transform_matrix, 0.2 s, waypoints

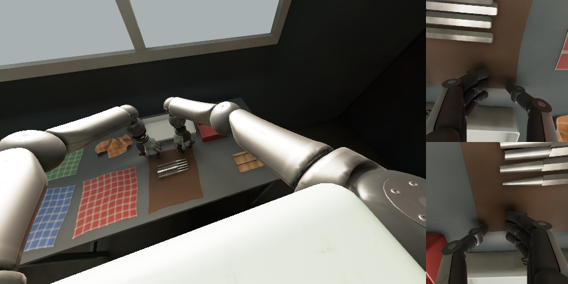R 625 -13 838, 0 -1 -100, 0 100 -1, 29, tips 0 -25 145, 23 23 146, 0 22 146, -23 23 147. L 630 173 842, 0 0 -100, 0 100 0, 30, tips 0 25 145, 23 -23 146, 0 -23 146, -23 -23 146. Base. Head -18 54. Camera 127 -22 1545, 56 -18 -81, -31 -95 0
right matrix: -1.000 -0.001 0.003 0.625 -0.001 1.000 -0.009 -0.013 -0.003 -0.009 -1.000 0.838; gripper: 0.029; thumb: 0.000 -0.025 0.145; index: 0.023 0.023 0.146; middle: 0.000 0.022 0.146; ring: -0.023 0.023 0.147
left matrix: -1.000 0.001 0.004 0.630 0.001 1.000 0.000 0.173 -0.004 0.000 -1.000 0.842; gripper: 0.030; thumb: 0.000 0.025 0.145; index: 0.023 -0.023 0.146; middle: 0.000 -0.023 0.146; ring: -0.023 -0.023 0.146
base: 0.000 0.000 0.000
head: -0.315 0.941

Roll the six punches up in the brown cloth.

right matrix: -1.000 -0.001 0.003 0.624 -0.001 1.000 -0.009 -0.013 -0.003 -0.009 -1.000 0.833; gripper: 0.030; index: 0.023 0.022 0.146; middle: 0.000 0.023 0.146; ring: -0.023 0.023 0.146
left matrix: -1.000 0.003 0.004 0.630 0.003 1.000 0.000 0.173 -0.004 0.000 -1.000 0.836
